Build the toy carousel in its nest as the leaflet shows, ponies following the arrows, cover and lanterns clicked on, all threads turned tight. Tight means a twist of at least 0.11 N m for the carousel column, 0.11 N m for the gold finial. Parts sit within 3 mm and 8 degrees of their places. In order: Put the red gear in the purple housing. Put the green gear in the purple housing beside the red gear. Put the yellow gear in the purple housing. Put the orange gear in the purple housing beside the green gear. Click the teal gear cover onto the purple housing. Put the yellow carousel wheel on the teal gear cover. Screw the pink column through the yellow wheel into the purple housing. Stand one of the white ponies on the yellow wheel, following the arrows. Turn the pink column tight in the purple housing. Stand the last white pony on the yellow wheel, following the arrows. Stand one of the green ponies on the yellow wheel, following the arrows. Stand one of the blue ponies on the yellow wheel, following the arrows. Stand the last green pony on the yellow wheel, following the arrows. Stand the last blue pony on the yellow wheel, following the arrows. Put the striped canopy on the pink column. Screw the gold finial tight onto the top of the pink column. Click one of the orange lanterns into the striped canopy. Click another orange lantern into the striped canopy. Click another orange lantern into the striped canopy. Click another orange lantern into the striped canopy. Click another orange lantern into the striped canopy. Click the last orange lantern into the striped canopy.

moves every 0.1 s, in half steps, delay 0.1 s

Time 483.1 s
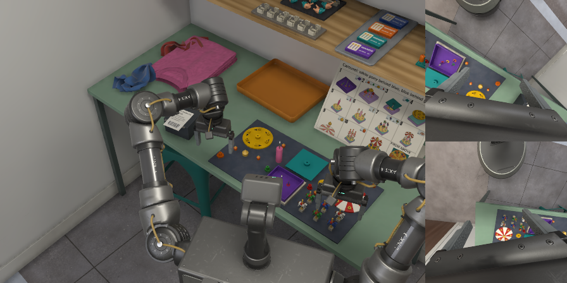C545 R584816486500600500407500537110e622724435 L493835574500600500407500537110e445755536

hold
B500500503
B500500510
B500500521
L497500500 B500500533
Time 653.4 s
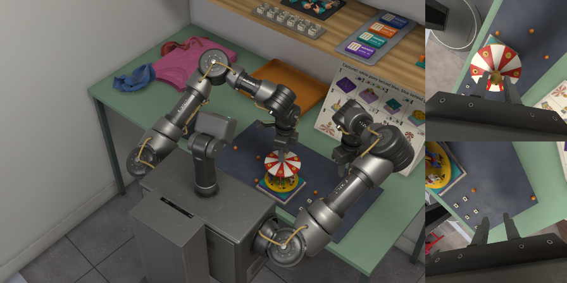C545 R606852554500600500589500545031e613761496 L553847571500600500535500594032e497761591

L500500500500498500500
L500500500
hold
L500500500500526500500
L500500500500570500500e499484488
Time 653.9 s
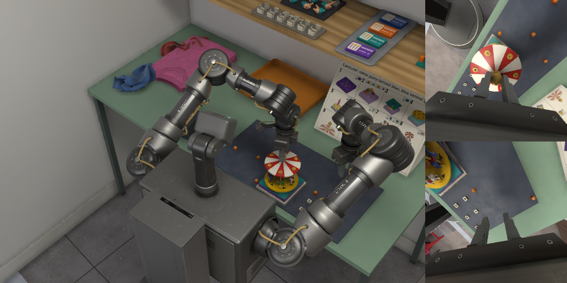C545 R606852554500600500589500545031e613761496 L553847571500600500532500595024e497761592

L500500500500606500500
L500500500500622500500
L500500500500622500500
L500500500500624500500e498474481
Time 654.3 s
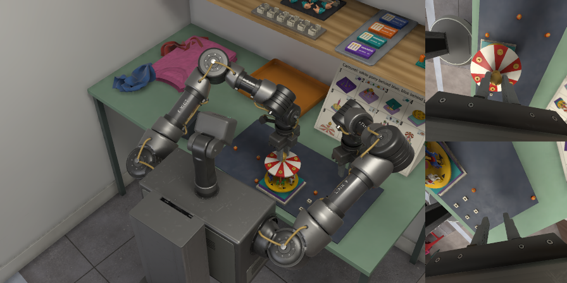C545 R606852554500600500589500545031e613761496 L553847571500600500579500561024e496758590

L500500500500624500500
L500500500500626500500
L500500500500624500500e497476480
L500500500500624500500
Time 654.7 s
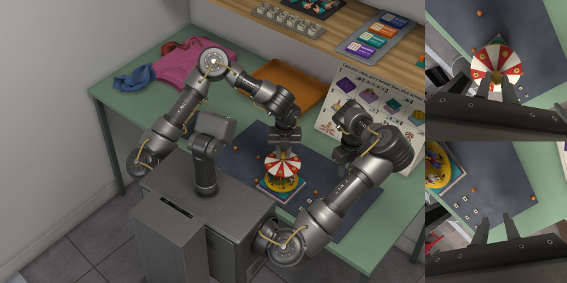C545 R606852554500600500589500545031e613761496 L553847571500600500598500482024e496754586

L500500500500624500500
L500500500500626500500
L500500500500626500500e499476476
L500500500499624498500
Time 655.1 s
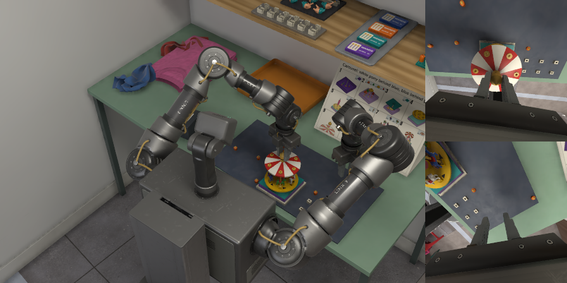C545 R606852554500600500589500545031e613761496 L553848571500600500553500415024e496750582

L500500500500622500500
L500500500500624500500
L500500500500624500500e500490487
L500500500500624500500e498500501
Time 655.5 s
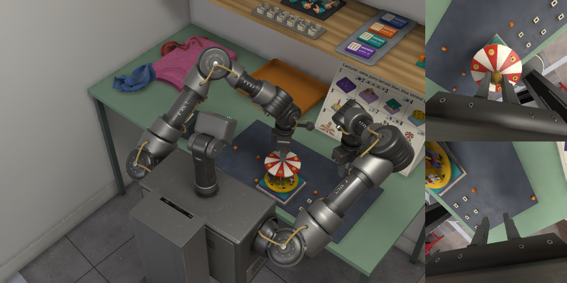C545 R606852554500600500589500545031e613761496 L553848571500600500473500404024e496746577

L500500500500626500500
L500500500500624500500e500500503
L500500500500624500500
L500500500500622500500e500502503
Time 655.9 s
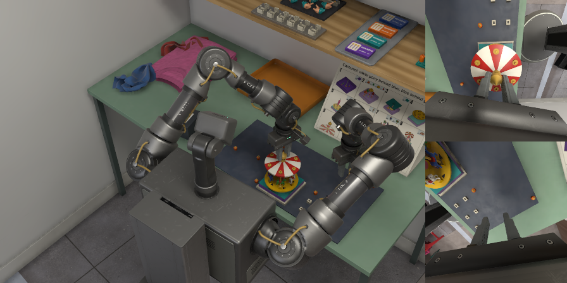C545 R606852555500600500589500545031e613761496 L553848571500600500410500455024e496745577

L500500500500624500500
L500500500500624500500
L500500500500598500500
L500500500500556500500
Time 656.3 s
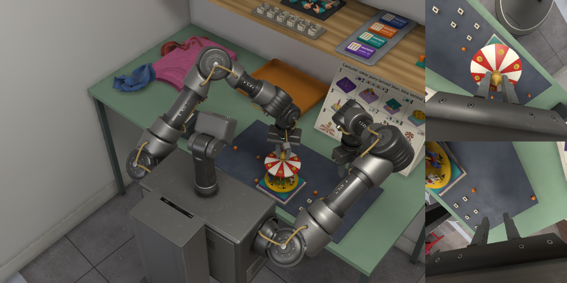C545 R606852555500600500589500545031e613761496 L553848571500600500407500536024e496744575

hold
hold
hold
L500500500500500500510
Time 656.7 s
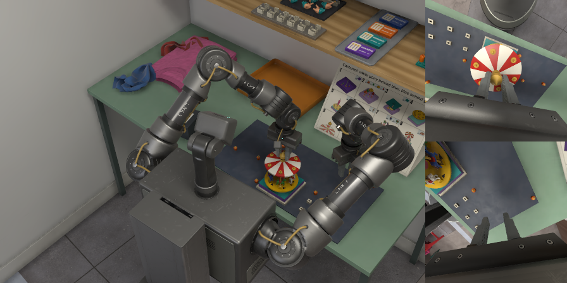C545 R606852554500600500589500545031e613761496 L553848571500600500418500557024e496743574

L500500500500500500509
hold
hold
L500500500500474500500
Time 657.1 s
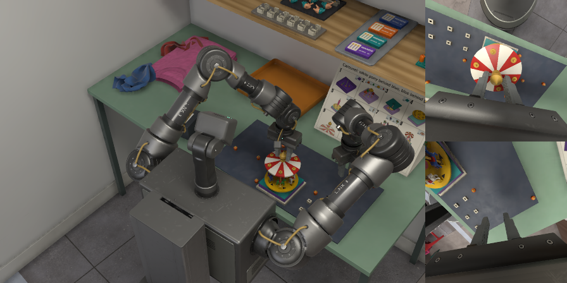C545 R606852554500600500589500545031e613761496 L553848571500600500418500557033e496743574

L500500500500430500500
L500500500500394500500
L500500500500378500500
L498500501500376500500
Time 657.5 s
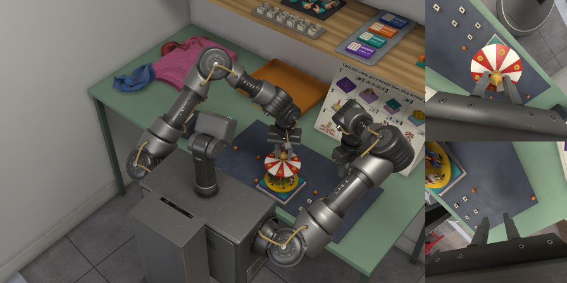C545 R606852554500600500589500545031e613761496 L553848571500600500401500513033e496745577

L498498501500374500500
L499500498500376500500
L500500500500376500500
L500500500500376500500
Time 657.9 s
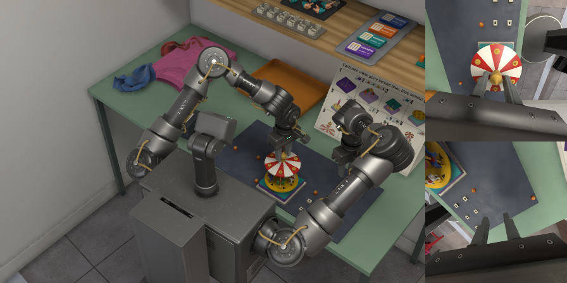C545 R606852554500600500589500545031e613761496 L553848571500600500424500435033e496749582

L500500500500378500500e502518516
L500500500500378500500
L500500500500376500500
L499500498500376500500
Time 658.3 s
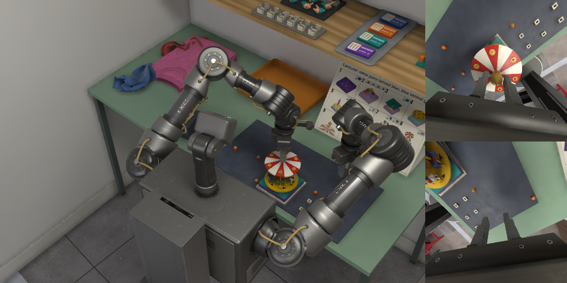C545 R606852554500600500589500545031e613761496 L553848571500600500497500400033e496753586

L499500498500376500500
L500500500500376500500
L500500500500376500500e504520512
L500500500500376500500
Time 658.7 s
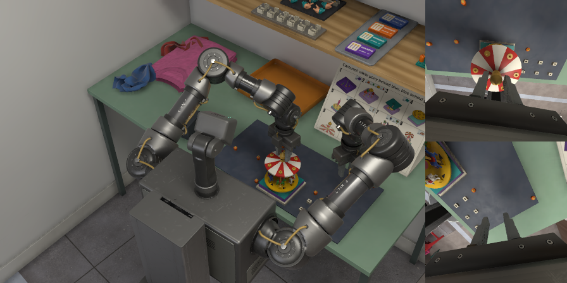C545 R606852554500600500589500545031e613761496 L553848571501600500572500430033e496759590

L500500500500376500500e503504500
L500500500498378501500e502502499
L500500500498376501500e502498496
L499500498500376500500e502500499
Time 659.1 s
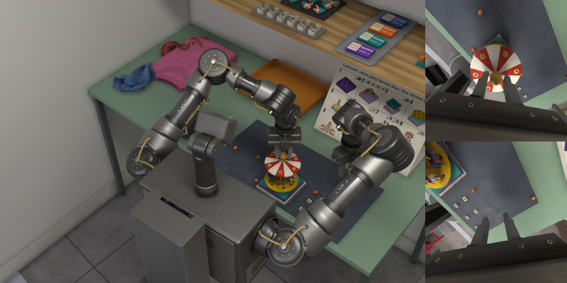C545 R606852554500600500589500545031e613761496 L553848571500600500600500506033e496760591

L498500501500376500500e501502502
L498500501500376500500e500496497
L500500500500376500500
L499500498500402500467
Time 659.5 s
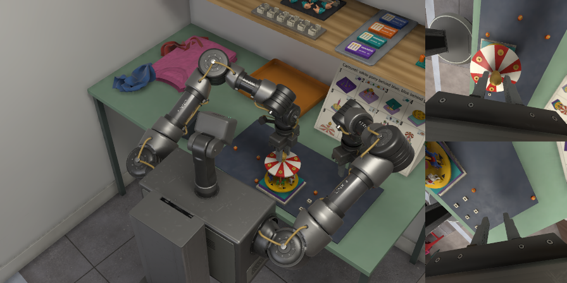C545 R606852555500600500589500545031e613761496 L553848571500600500563500578033e496761591

L499500498500446500500
L500500500498482501500
hold
L500500500500500500500
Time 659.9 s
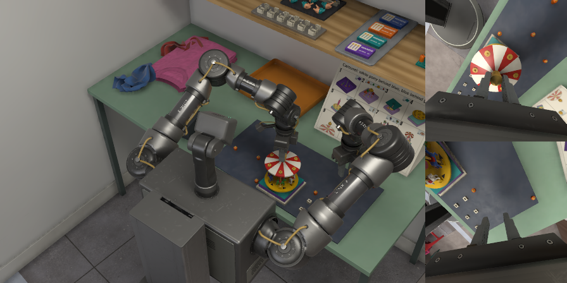C545 R606852555500600500589500545031e613761496 L553848571500600500532500595024e497762592

hold
L500500500500526500500e498490494
L500500500500570500500
L500500500500606500500
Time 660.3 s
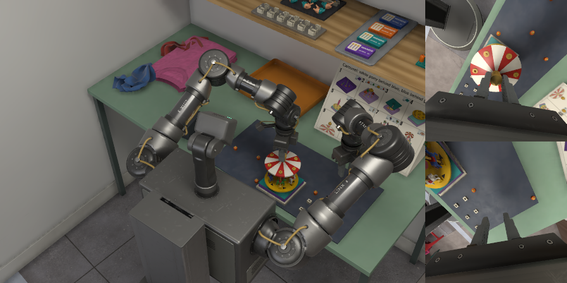C545 R606852555500600500589500545031e613761496 L553848571500600500542500591024e497762592

L500500500500620500500e498476484
L500500500500624500500
L500500500500624500500
L500500500500624500500
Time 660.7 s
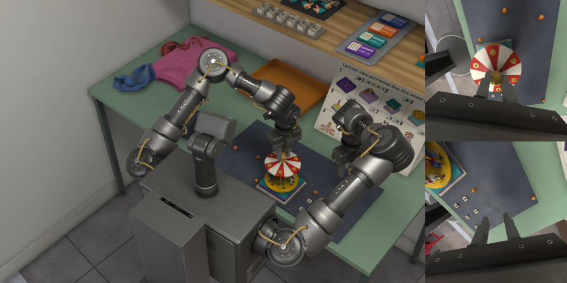C545 R606852554500600500589500545031e613761496 L553848571500600500594500533024e496757589

L500500500500624500500e498474478
L499500498500624500500
L499500498500624500500
L500500500500624500500
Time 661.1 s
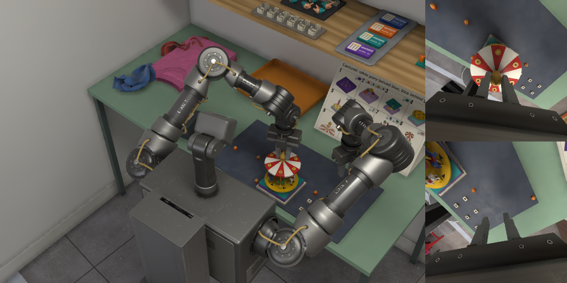C545 R606852554500600500589500545031e613761496 L553848571500600500588500453024e496753585

L500500500500626500500
L499500498500624500500e502474473
L499500498500624500500
L498500501500624500500
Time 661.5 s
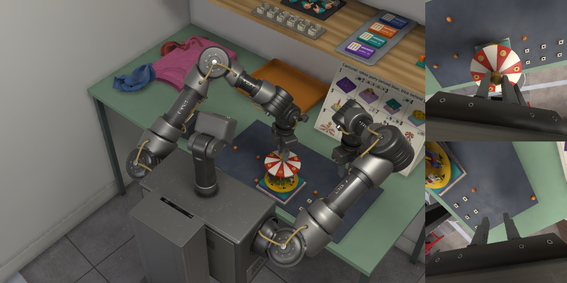C545 R606852555500600500589500545031e613761496 L553848571500600500525500403024e496749582

L498500501500626500500
L498500501500624500500e500490487
L498500501502624499500
L498500501500624500500e499500498
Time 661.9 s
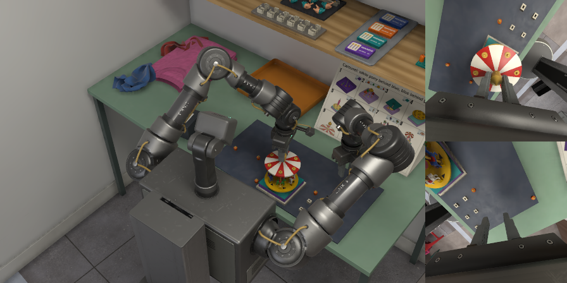C545 R606852554500600500589500545031e613761496 L553848571500600500445500416024e496745577

L500500500500626500500e500502503
L500500500500624500500e501504504
L500500500500626500500e500498500
L500500500500624500500e499500498
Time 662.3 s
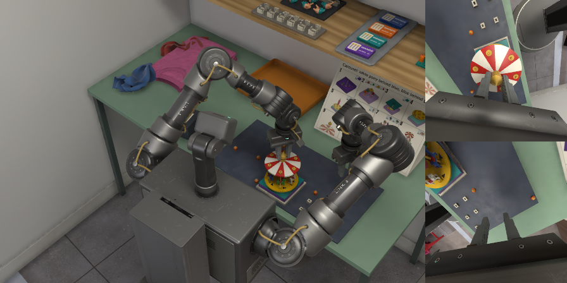C545 R606852555500600500589500545031e613761496 L553848571500600500401500484024e496745577

L500500500500624500500
L500500500500598500500
L500500500500556500500
hold
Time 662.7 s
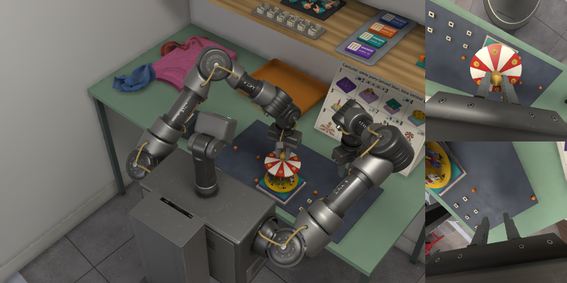C545 R606852554500600500589500545031e613761496 L553848571500600500416500554024e496744575

hold
hold
L500500500499500498510
L500500500500500500509
hold
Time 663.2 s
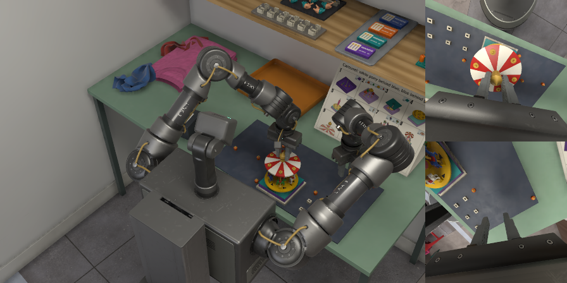C545 R606852554500600500589500545031e613761496 L553848571500600500418500557024e496744575

hold
hold
hold
L500498500499476498500
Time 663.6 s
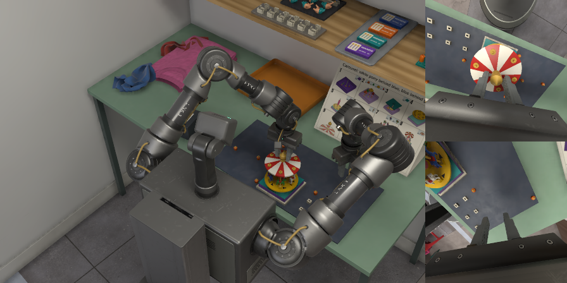C545 R606852554500600500589500545031e613761496 L553848571499600500418499557033e497744575

L500498500499432498500
L500500500500394500500
L500502500500380500500
L500500500500376500500
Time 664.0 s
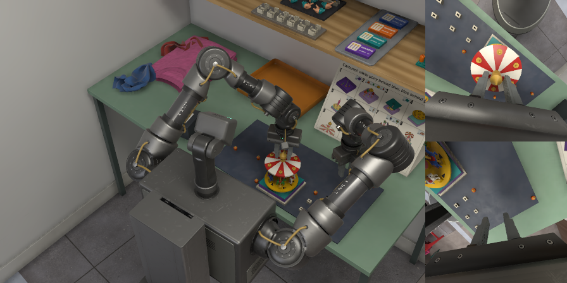C545 R606852554500600500589500545031e613761496 L553848571500600500403500523033e496746578

L500500500500376500500
L500500500500374500500e500518520
L500500500500376500500
L500500500500376500500
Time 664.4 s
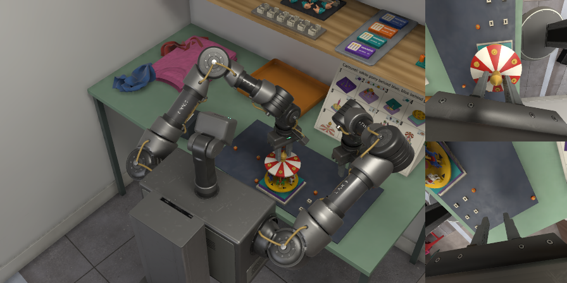C545 R606852554500600500589500545031e613761496 L553848571500600500418500443033e496750583

L499500498500376500500
L498500501500374500500
L498500501500376500500
L500500500500378500500e504518512
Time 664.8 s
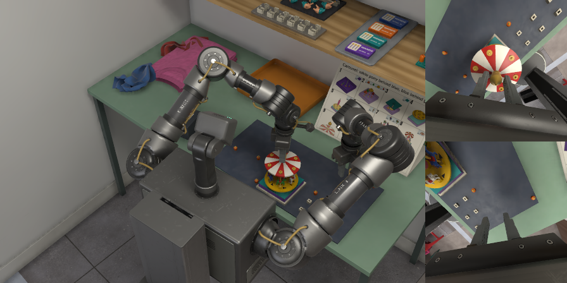C545 R606852554500600500589500545031e613761496 L553848571501600500487500401033e496755587

L500500497500376500500
L500500497500376500500
L500500500498374501500
L500500503498376501500e503518510
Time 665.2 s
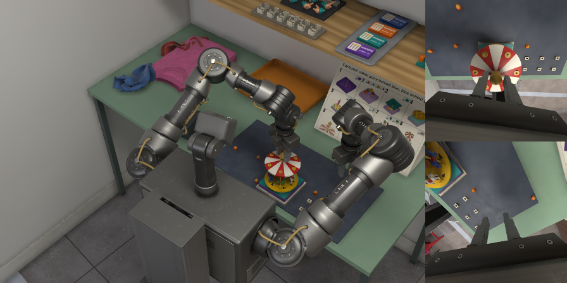C545 R606852554500600500589500545031e613761496 L553848571501600500564500423033e496759590

L498500501500376500500e503502500
L499500498501378502500
L500498497501376502500e502496496
L500500500500374500500e502500499
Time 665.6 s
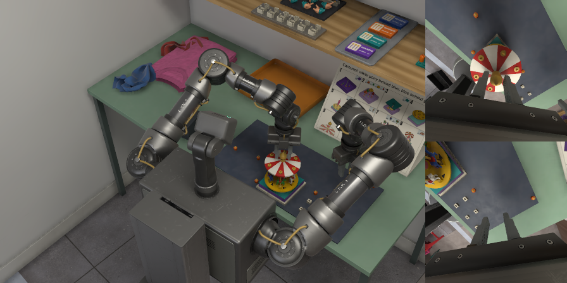C545 R606852555500600500589500545031e613761496 L553848571500600500600500495033e496761592

L500500500500376500500e499496498
L498500501500376500500e499498498
L499500498500376500500
L500500500500400500467e500502500
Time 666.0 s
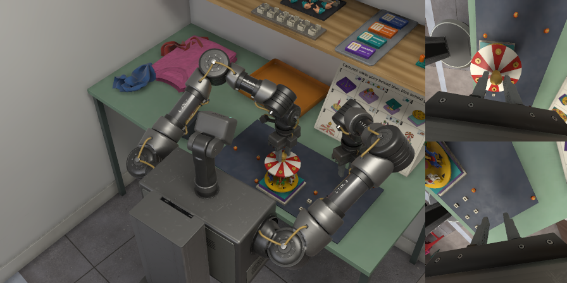C545 R606852555500600500589500545031e613761496 L553848571500600500571500571033e497761591

L500500500500446500500
L498500501500482500500
hold
L500500500500526500500
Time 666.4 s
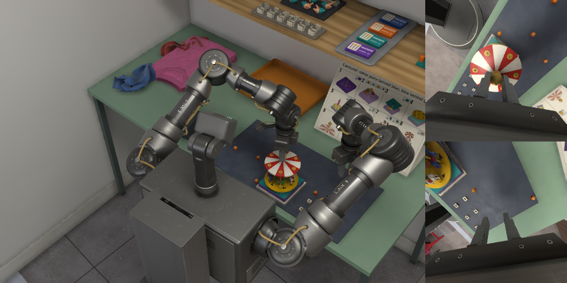C545 R606852554500600500589500545031e613761496 L553848571500600500532500595024e497761591

L500500500500570500500
L500500500500606500500e497478487
L500500500500620500500
L500500500500622500500
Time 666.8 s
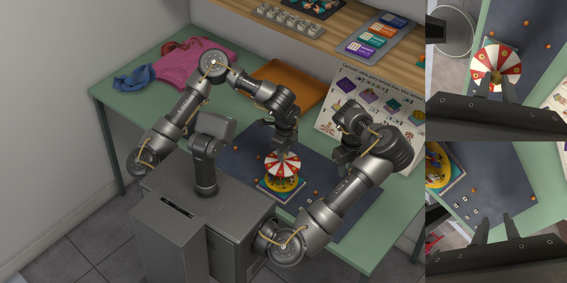C545 R606852554500600500589500545031e613761496 L553848571500600500566500575024e496759590

L500500500500624500500e498476481
L500500500500624500500
L500500500500624500500
L500500500500624500500
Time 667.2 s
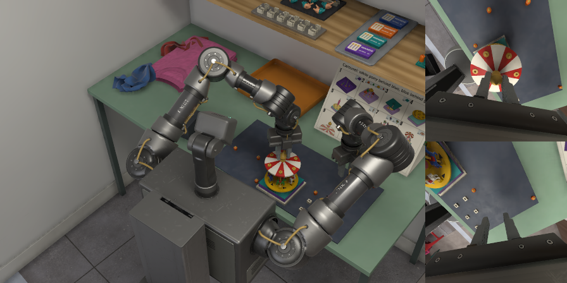C545 R606852554500600500589500545031e613761496 L553848571500600500600500503024e496754587

L500500500500624500500e499474476
L500500500500624500500
L500500500500624500500
L500500500500626500500
